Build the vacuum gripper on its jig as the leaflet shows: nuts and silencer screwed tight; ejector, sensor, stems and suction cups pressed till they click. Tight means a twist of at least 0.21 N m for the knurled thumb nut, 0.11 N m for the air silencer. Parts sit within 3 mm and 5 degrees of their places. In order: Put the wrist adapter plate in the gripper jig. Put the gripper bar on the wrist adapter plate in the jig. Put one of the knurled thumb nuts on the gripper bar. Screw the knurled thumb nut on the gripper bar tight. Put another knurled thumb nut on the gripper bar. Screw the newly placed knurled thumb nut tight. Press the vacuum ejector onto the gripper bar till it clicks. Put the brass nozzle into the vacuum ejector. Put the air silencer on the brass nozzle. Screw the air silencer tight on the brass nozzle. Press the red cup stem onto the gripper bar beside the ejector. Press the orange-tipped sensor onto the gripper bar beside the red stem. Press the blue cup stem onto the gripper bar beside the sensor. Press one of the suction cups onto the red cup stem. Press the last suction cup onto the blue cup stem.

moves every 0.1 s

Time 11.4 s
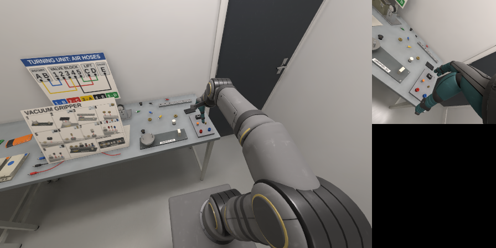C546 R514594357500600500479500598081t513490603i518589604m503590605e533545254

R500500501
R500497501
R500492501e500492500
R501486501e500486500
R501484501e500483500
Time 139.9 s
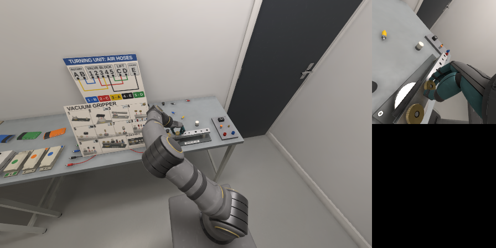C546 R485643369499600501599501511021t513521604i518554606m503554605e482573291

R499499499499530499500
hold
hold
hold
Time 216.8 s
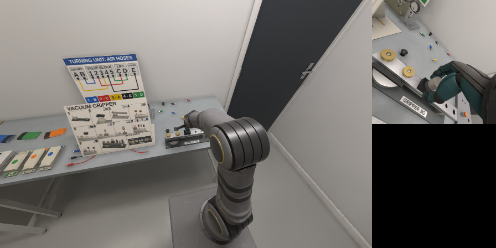C546 R499638371500600499484501599037t513514604i518564606m504564605e522547283

R502499502500464500500
R501499502500462501500
R500498502500461501500
R499498502500455502500
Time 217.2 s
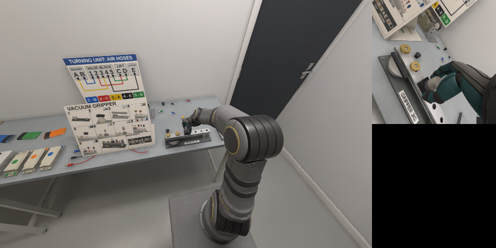C546 R499638371502600499445502583037t513514604i518564606m504564605e530548287

R498498501500446502500
R499498501500438502500
R500498501500434502500
R501499500499432502500
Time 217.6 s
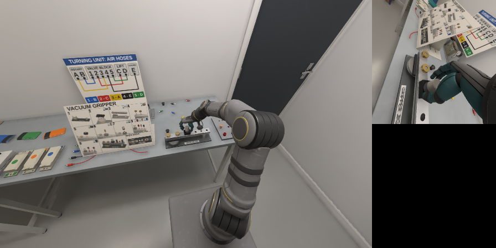C546 R498638371501600500405501531037t513514604i518564606m504564605e539553296

R502500500499432501500
R503501500499432500500
R503501500499433500500t500501500i500498500m500499500
R502501500499445500500t500505500i500494500m500495500
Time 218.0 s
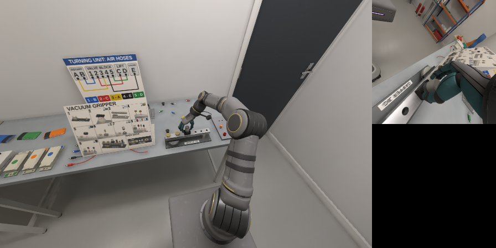C546 R499638371500600500410500456036t513515604i518563606m504564605e542565311

R502501500499464500500i500494500
Rt500504500i500494500m500495500
Rt500504500i500494500m500495500
R500499500500498499500i500494500m500495500
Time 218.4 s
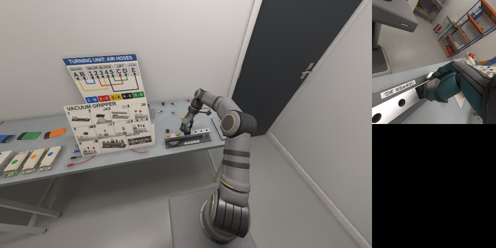C546 R499638371500600500422500437024t513519604i518555606m504557605e540571317

Rt500499500i500493500m500495500
Ri500498499m500495500
Rt500501500i500497499m500499500
Rt500507499i500495498m500499499
Rt500511498i499492498m500498498
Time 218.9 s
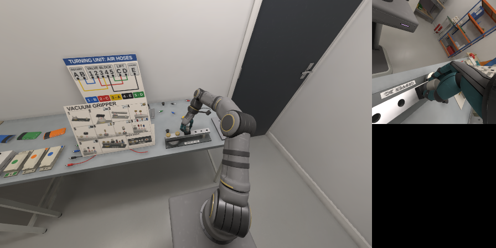C546 R499638371500600500422500437021t513520604i518553606m504554605e540571317

Rt500509498
hold
R500500500500504500500t500510498i500492498m500497499
R500500500500519500500t500511498i500491497
R500500500500535500500m500496499
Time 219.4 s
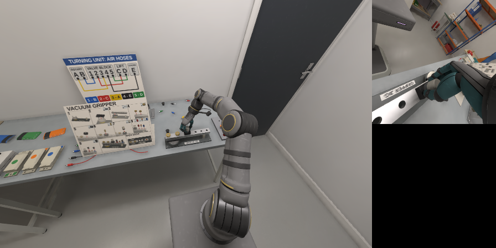C546 R499638370500600500416500445020t513520604i519552606m504554605e540570316

R500499501500547500500
R500499501500552501500
R500500501500554501500
R500500501500554500500
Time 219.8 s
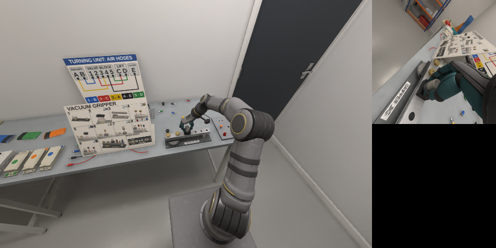C546 R499638371500600500400500499020t512520604i519552605m504554605e543560307

R501500501500554500500
R501500501500554500500
R501500501501555500500t503511498
R502500501501554500500
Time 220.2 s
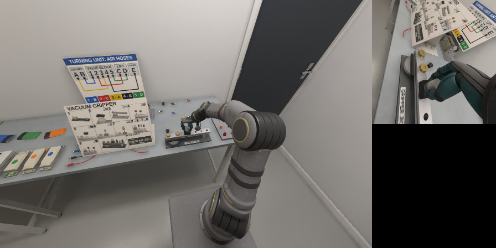C546 R499638371500600499418500557019t512521604i519552605m504555605e538552295

R502500501500552499500
R502500500500549499500
R502500500500545500500
R501500500501540500500
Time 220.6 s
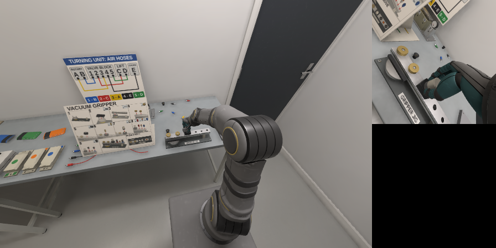C546 R499638371500600499460501592019t514523604i519554606m503556606e530548286

R501500500501537500500
R501500499500536500500
R502500500500538499500
R502500500500541499500t501508498i498489497m500493498
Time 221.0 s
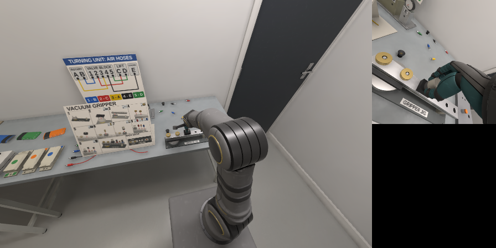C546 R499638371498600499500501600019t513523604i519554606m503556606e521547283

R502500500501546498500
R503499500501551498500
R503499500501554498500
R503500499500555498500
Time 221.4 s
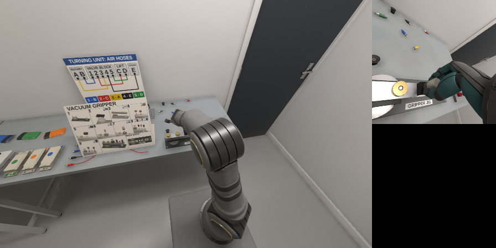C546 R499638372498600500553501585019t515522605i518554606m503555606e513549284

R502500499500555498500
R502500498499554498500
R502500498499554498500t498509497i499490497m501496498
R501500497499554498500
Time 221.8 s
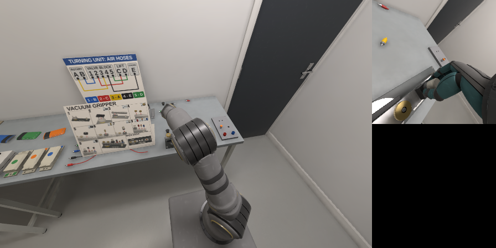C546 R500638372499600501592501539020t515521604i518553606m504554605e502556290

R501500497499555499500
R500499497499551499500
R500499497499536499500
Rt497510498
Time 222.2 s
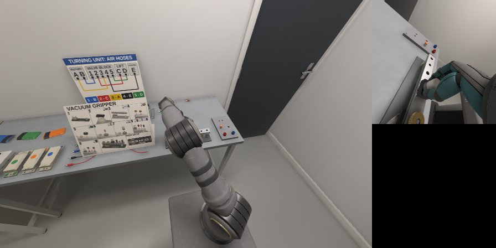C546 R500638371500600501599500488020t514521604i518553606m504554605e496566299

hold
hold
hold
R499499497499498500500t499507498i499493498m500498499
R499499496499495500500t500502500i500498500m500499500
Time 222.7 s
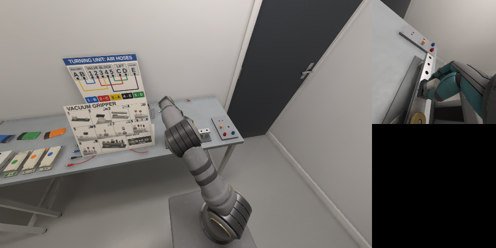C546 R500638372500600501599500486020t514520604i518553606m504554605e496567301

R499499496499490500500t500499500i500501500m500501500
R499499497499482499500t500499500i500501500m500501500
R499499498499466499500t499498500i500501500m500502500
R500499499499450499500t499498500i500501500m500503500
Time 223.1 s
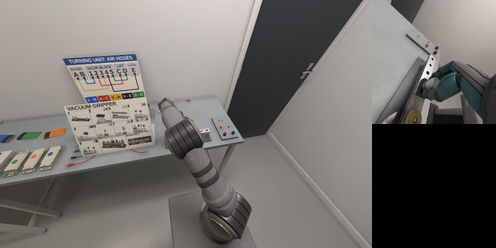C546 R500638371500600500600500502024t515519605i518556606m504555605e497564298

R500499500499438500500t499494500i499507499m500507500
R500500500499433500500t499495500i499511498m500508500
R499500500500432500500t499498500i500508499
R499500500500433500500i500503500
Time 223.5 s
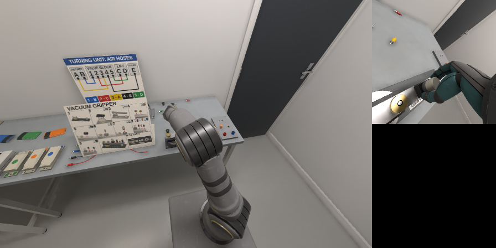C546 R500638371500600499575501567038t514514605i518565605m504563605e506553288

R499500499500434500500
R499500499500437500500i500499500
R500500500500444501500
R500499501501453501500
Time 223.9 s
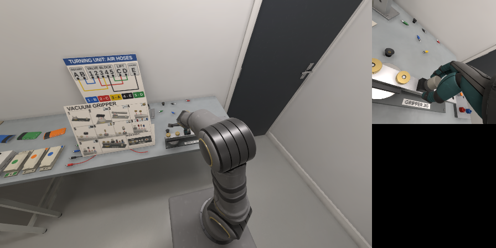C546 R499639371500600498513502599037t513514605i518564605m504564605e518548283

R501498502501460501500
R501498502501463500500
R501499502501463500500
R501499502500462501500
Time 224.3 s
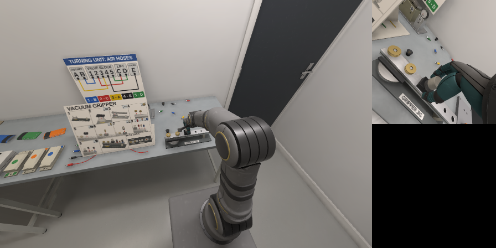C546 R499638371501600499469501595037t513514605i518564605m504564605e526547284

R500498502500461502500
R499498502500455502500
R498498502500446502500
R498498502500438502500
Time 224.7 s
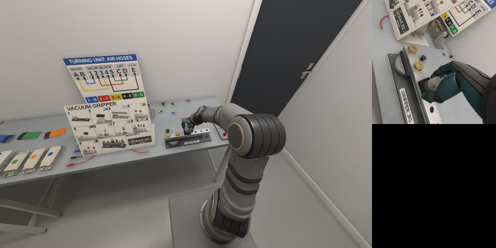C546 R499638371502600500428502570037t513514605i518564605m504564605e534549290

R499498502499434502500
R500499501499433502500
R501500500499433501500
R502501500499433501500
